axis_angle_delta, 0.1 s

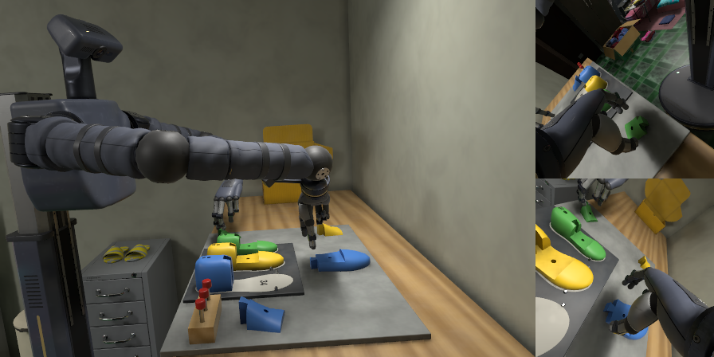R 624 -87 90, 5 1 -100, -9 100 0, 75, tips 15 2 125, 24 91 125, 6 92 125, -10 41 66, -21 39 60. L 374 140 71, 0 0 -100, 25 97 0, 57, tips 15 -11 125, 24 -83 126, 6 -83 126, -10 -40 66, -22 -39 59. Camera 608 -1006 402, -8 98 -17, 100 7 -6

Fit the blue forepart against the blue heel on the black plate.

right position: 3.0 -0.1 -1.0; rotation: -0.20 0.97 -0.15 1.8; gripper: 7.5; thumb: 0.0 0.0 0.0; middle: 0.0 0.0 0.0; ring: 0.0 0.0 0.0; little: 0.0 0.0 0.0
left position: 0.0 0.0 0.0; gripper: 5.8; thumb: 0.0 0.0 0.0; index: 0.0 0.0 0.0; middle: 0.0 0.0 0.0; ring: 0.0 0.0 0.0; little: 0.0 0.0 0.0
